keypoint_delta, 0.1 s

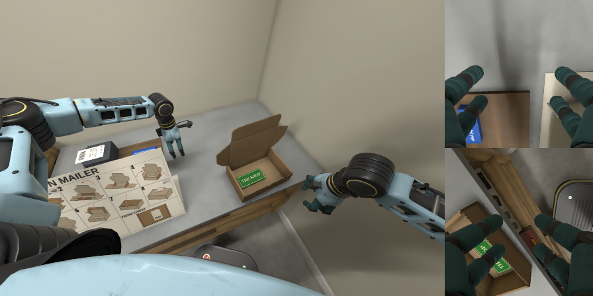R 293 482 177, 3 98 17, -19 17 -97, 31, tips 18 -24 131, 19 24 131, -19 24 131, -19 -24 131. L -206 523 416, 1 100 -1, 33 -1 -94, 72, tips 18 45 131, 19 -44 131, -19 -44 131, -19 44 131. Base. Camera 1433, 0 79 62, 100 0 0

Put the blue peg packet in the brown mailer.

R500500500498500495500499504t500500500i500501499m500500500r500500501 L423507519499501498497498507t500501500i500500500m500499500r500500500 B500500500
